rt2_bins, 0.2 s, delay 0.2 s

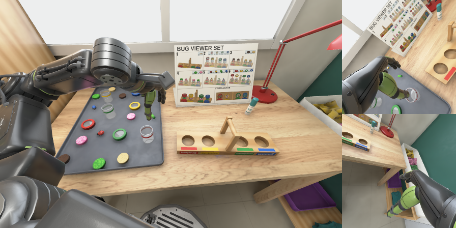R 194 -467 919, 0 0 -100, 99 -14 0, 96, tips 15 -12 123, 21 106 124, 4 106 125, -13 107 122, -28 104 102. L 382 188 902, 1 -1 -100, -100 4 -1, 78, tips 15 0 124, 24 -91 126, 6 -94 125, -10 -40 66, -21 -39 60. Base. Head 20 45. Camera 96 27 1192, 67 24 -71, 34 -94 0

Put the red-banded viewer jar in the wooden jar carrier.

0 128 128 128 128 128 128 0 128 128 128 128 128 128 128 128 128 128 128 128 128 128 128 124 133 118 128 128 99 92 128 124 128 128 130 128 128 129 128 128 128 128 128 128 127 128 128 128 128 128
